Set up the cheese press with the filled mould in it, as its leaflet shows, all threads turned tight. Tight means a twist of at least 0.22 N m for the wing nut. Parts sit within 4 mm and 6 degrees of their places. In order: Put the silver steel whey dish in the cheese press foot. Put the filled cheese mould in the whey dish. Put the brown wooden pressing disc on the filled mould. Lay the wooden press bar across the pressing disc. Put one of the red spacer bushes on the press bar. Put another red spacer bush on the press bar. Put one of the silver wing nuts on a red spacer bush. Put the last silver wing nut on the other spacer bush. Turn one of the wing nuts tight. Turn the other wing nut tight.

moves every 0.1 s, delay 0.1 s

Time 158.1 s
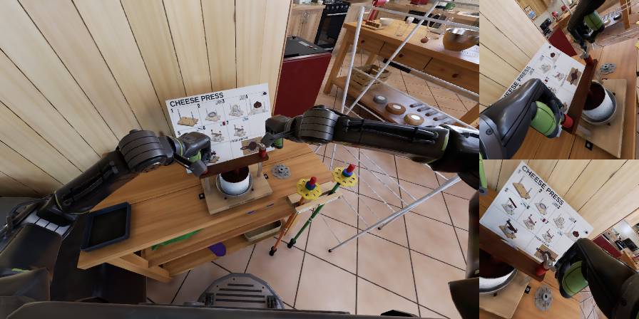C549 R524600351493598520467479592000t521544580i516553626m506543575r490540566l478539559e606554289 L472603332509598518458521412000t521456581i516446626m506456575r490460566l478461560e391594279 E502549

R486499487i501496499 L485500490i499500500
R483499492i501496499 L483500496i500501500e483490487
R482499500e485499512 L482500503i500502500
R483500507i500498499e485497512 L482499510i500502499
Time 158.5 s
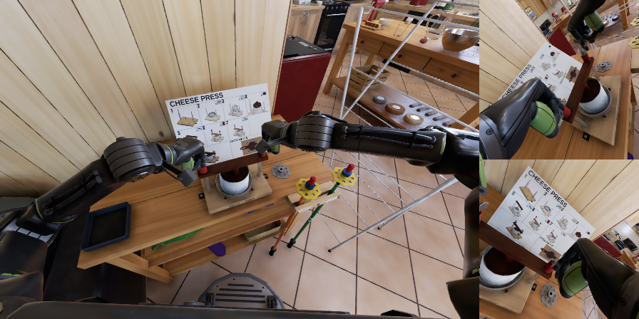C549 R518600347493598519467479592000t521544580i517547624m506543575r490540566l478539559e603555293 L467603329509598518458521412000t521456581i516447626m506456575r490460566l478461560e385590274 E502549

R486499513 L487499515
R492499516 L494500518i500501500
R500499516i499504502 L502499518i499500500
R508500515 L509499515i499500500
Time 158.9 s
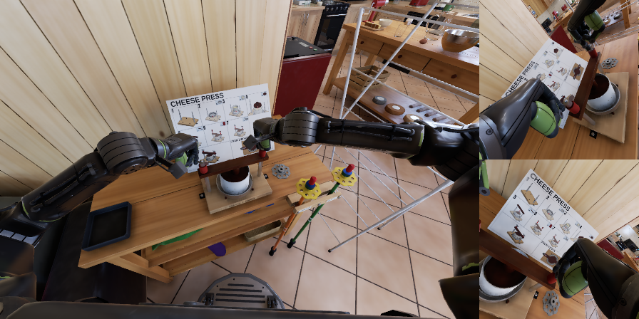C549 R514600353493598519467480592000t521544580i518543622m506543575r490540566l478539559e599554296 L464603335509598518458520412000t521456581i517453624m506456575r490460566l478461560e386590275 E502549

R514500511i499506502 L515499510i499500500
R517499506i499505502 L518499504i499498501
R519499499i499505502 L518499496i499498501
R519499493 L517499490i499496501
